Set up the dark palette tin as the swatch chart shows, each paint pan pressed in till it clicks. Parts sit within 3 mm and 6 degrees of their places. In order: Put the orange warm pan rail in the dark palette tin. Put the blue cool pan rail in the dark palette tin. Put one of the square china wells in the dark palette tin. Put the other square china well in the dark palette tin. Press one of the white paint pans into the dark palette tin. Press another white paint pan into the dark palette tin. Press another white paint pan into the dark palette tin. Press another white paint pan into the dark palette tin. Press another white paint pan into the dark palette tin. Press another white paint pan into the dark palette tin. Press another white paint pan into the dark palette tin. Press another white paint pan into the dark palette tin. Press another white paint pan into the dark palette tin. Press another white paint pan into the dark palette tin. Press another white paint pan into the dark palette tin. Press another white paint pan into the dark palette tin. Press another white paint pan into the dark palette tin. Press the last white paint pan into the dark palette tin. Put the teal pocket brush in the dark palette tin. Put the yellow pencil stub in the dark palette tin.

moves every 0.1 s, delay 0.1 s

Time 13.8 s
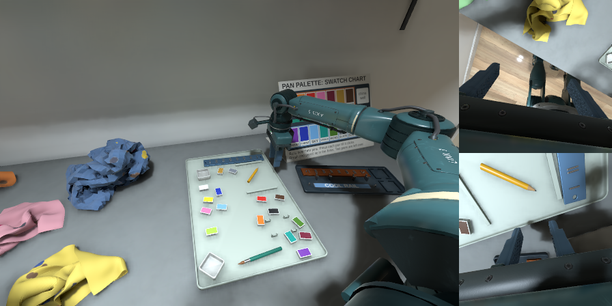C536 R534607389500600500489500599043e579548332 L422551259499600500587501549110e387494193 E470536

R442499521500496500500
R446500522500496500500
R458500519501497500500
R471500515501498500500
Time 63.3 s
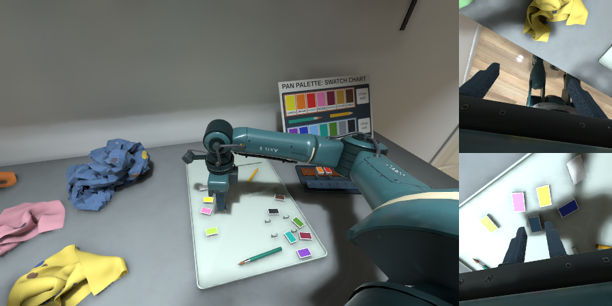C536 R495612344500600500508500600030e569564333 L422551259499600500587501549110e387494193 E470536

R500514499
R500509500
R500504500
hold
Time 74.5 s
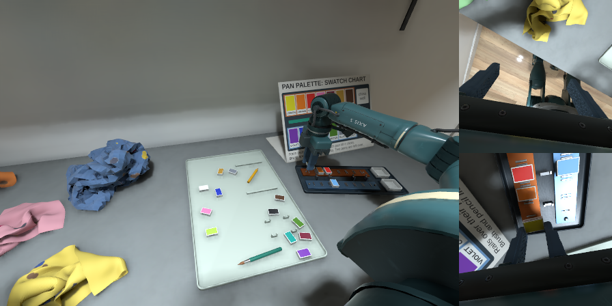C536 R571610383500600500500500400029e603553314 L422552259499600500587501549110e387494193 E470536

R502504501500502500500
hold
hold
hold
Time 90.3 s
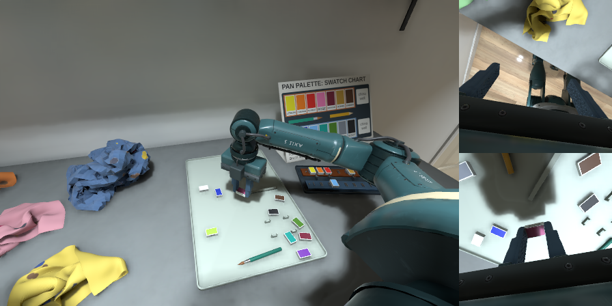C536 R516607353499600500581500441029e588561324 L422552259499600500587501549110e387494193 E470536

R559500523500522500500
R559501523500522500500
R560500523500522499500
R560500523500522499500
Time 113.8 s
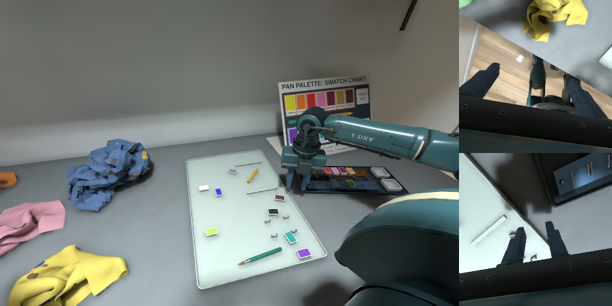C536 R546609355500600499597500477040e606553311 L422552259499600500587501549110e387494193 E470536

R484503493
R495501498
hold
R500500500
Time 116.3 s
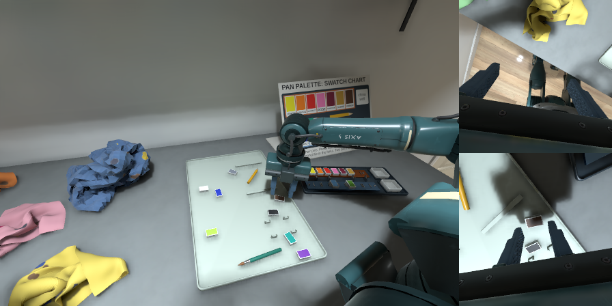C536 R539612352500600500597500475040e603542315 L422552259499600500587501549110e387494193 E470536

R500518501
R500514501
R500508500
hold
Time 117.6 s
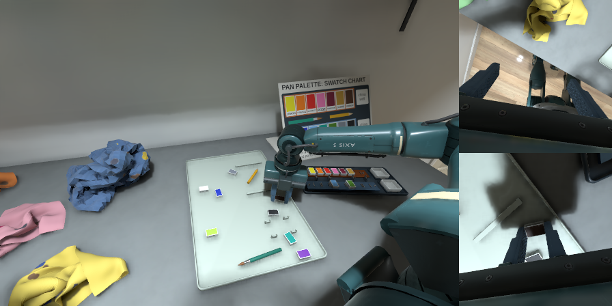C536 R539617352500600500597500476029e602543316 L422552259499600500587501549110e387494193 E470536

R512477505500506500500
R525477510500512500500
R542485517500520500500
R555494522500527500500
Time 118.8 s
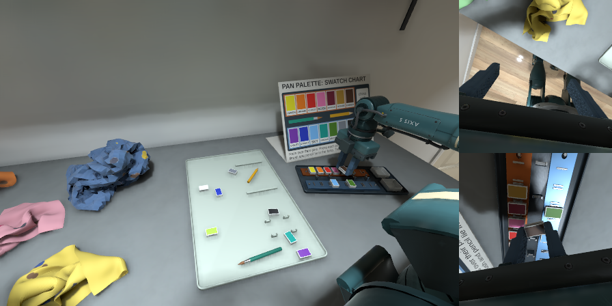C536 R602607377499600500518500402029e613542303 L422551259499600500587501549110e387494193 E470536

R541511517500521499500
R523516510501513499500
R509512505501506499500e496499507
R502504502500502499500e499498503
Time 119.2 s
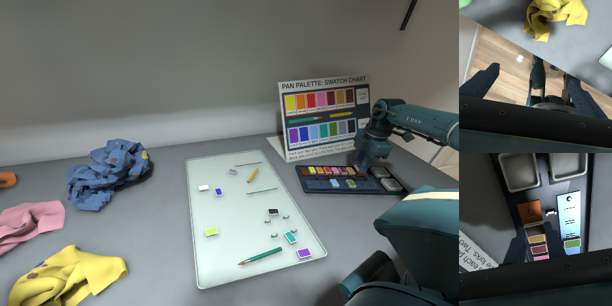C536 R615613381499600500496500400029e610543308 L422552259499600500587501549110e387494193 E470536

R499500501e500499501
Re501500500
hold
hold
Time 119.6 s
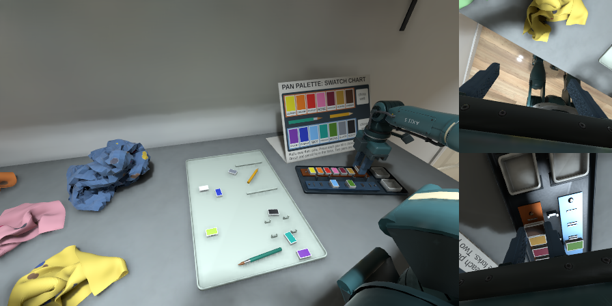C536 R614613382500600500496500400029e609543308 L422552259499600500587501549110e387494193 E470536

hold
R500502501
R499505501
R499506501
R500505500
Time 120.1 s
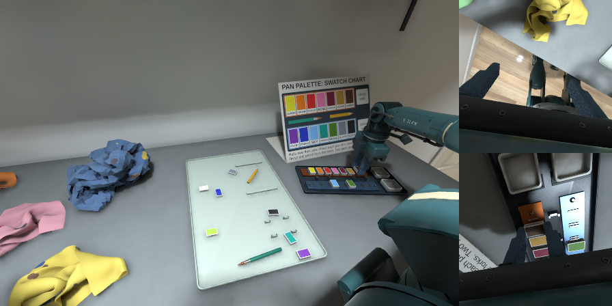C536 R614615382500600500496500400029e609543309 L422552259499600500587501549110e387494193 E470536

R501505500
R500505500
R500505500
R500506500
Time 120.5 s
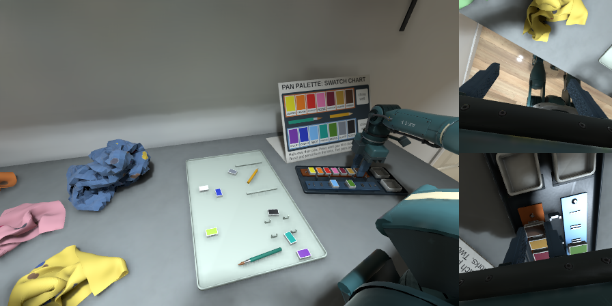C535 R614616382500600500496500400029e609543309 L422552259499600500587501549110e387494193 E470536

R500508500
R500510500
R500501501
R500501500
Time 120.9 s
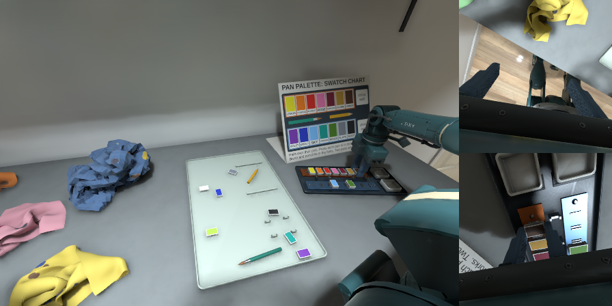C535 R615616382500600500496500400029e608543310 L422552259499600500587501549110e387494193 E470536

hold
hold
hold
hold
R500501500500499500510
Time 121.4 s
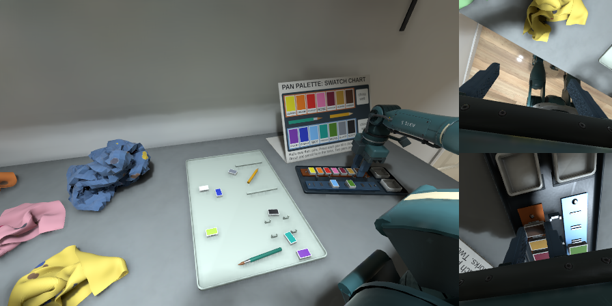C536 R614616382500600500496500400029e608543309 L422552259499600500587501549110e387494193 E470536

R499501500500499500506
hold
hold
R501498500
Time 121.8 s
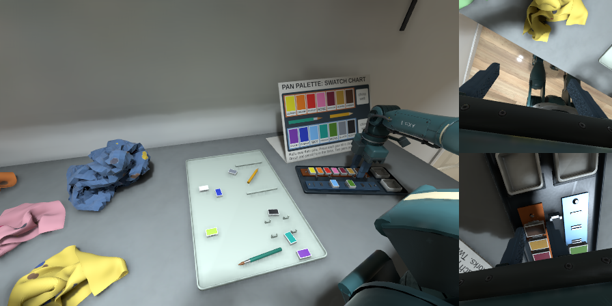C536 R614616382500600500497500400035e608543309 L422552259499600500587501549110e387494193 E470536

R501491500
R498485498500499500500
R486484487500494501500
R473486475500486502500
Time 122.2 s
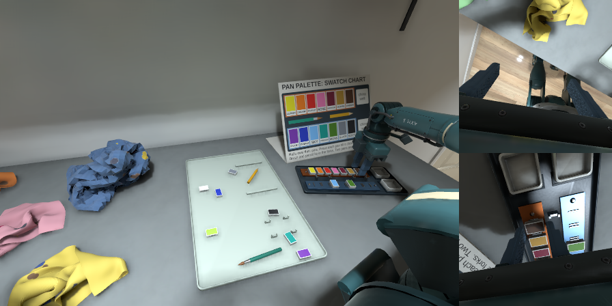C536 R613612381500600500498500400035e611542306 L422552259499600500587501549110e387494193 E470536

R462492463500476504500
R454497455499469505506
R451500453497465505500
R452500453497464505500
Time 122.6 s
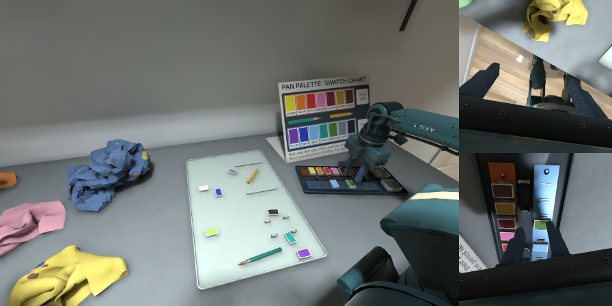C536 R596609365495600499535500406041e618542293 L422552259499600500587501549110e387494193 E470536

R453500454496463506500e506503485 Le500500501
R455500454495463505500
R456500456495463504500
R456500455495463504500
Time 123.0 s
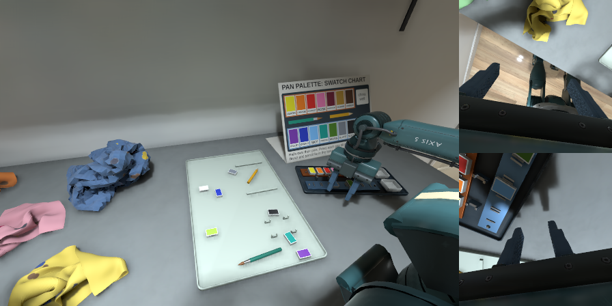C536 R577609346492599490578500438041e620542288 L422552259499600500587501549110e387494193 E470536

R455500454494463504500
R455500453494463502500
R455500453494465501500
R456500454494467501500
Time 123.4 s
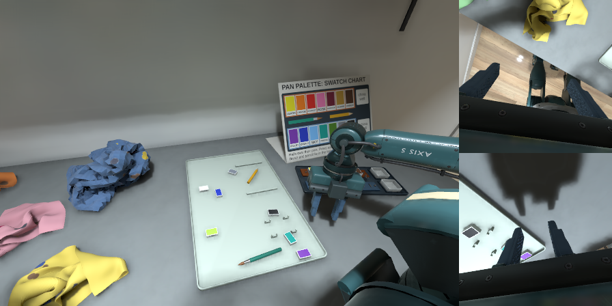C536 R558609327498598480599500487041e617542295 L422552259499600500587501549110e387494193 E470536

R464501462495474501500
R475502474497483500500
R487502486498492500500
hold
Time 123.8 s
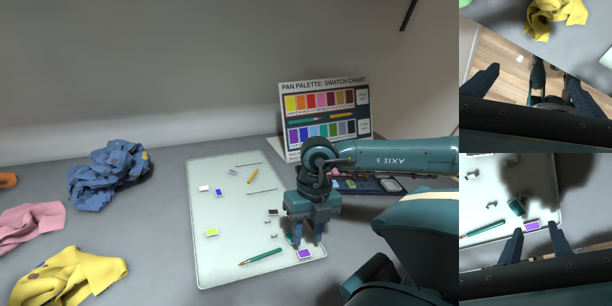C536 R544610313505597475598500520041e612543305 L422552259499600500587501549110e387494193 E470536

hold
hold
R500509500
R501517499
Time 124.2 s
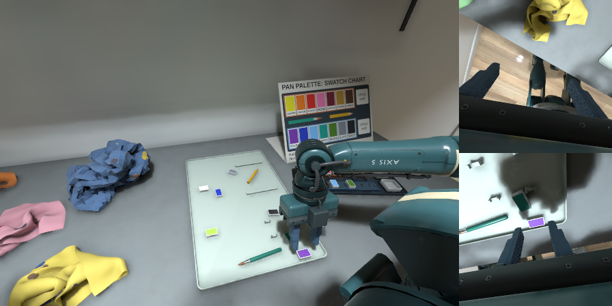C536 R544610312505597475598500520041e611543305 L422552259499600500587501549110e387494193 E470536

R501518499
R501514500
R500508500
R500503500
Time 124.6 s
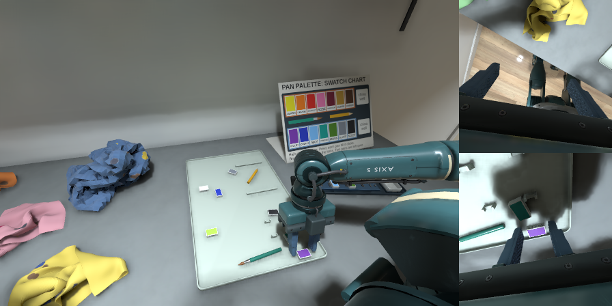C536 R544617312505596474598500520041e611544306 L422552259499600500587501549110e387494193 E470536

hold
R500500500500500500478
hold
hold
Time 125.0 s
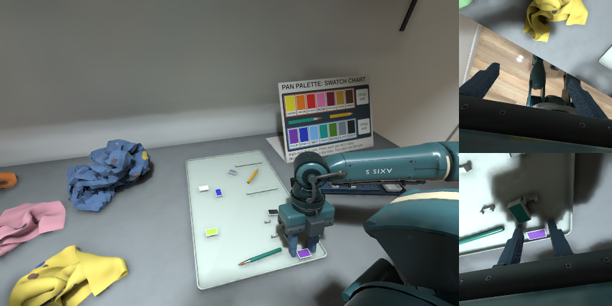C536 R544617312505597474598500520031e611544306 L422552259499600500587501549110e387494193 E470536

hold
hold
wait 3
R500492500
R501483502500498500500
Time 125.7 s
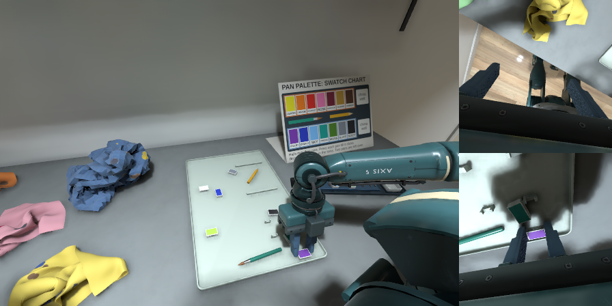C536 R544617312505596474598500520029e611543306 L422552259499600500587501549110e387494193 E470536

R507478513500492500500
R513478526500484500500
R521486540500475500500
R526495550500468500500
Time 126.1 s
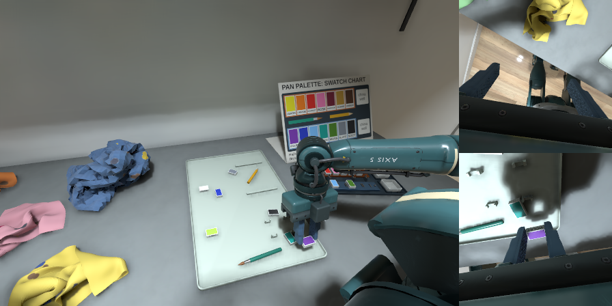C536 R548608320509597476593501537029e612542305 L422552259499600500587501549110e387494193 E470536

R527500552500465500500
R526500552500463500500
R525500551501463500500
R525501552501463500500
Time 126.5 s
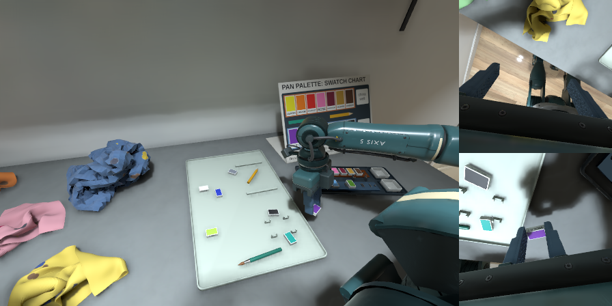C536 R559607342519597483562501578029e609543308 L422552259499600500587501549110e387494193 E470536

R525502554501464500500e493497509 Le500500499
R525504553501466500500
R519509541501472499500
R512516525501480499500
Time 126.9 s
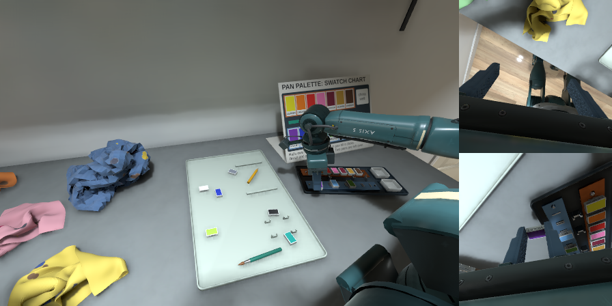C536 R570608363525597495517501599029e606542312 L422552259499600500587501549110e387494193 E470536

R505512512501490500500
hold
hold
hold
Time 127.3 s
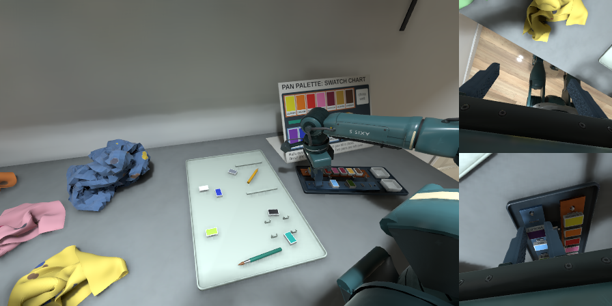C536 R572612368526597499504500600029e606543312 L422552259499600500587501549110e387494193 E470536

R500502500
R500504500
R500505500
R501505500
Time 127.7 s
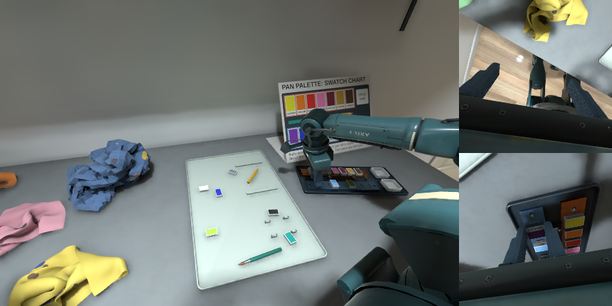C536 R572613368526597499504500600029e606543313 L422552259499600500587501549110e387494193 E470536

R501505500
R500505500
R499505500
R500505500
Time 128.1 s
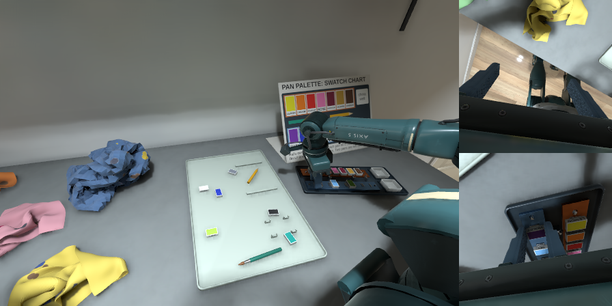C535 R572615368526597499504500600029e605543313 L422552259499600500587501549110e387494193 E470536

R500507500
R500509500
R500511499
R500512500
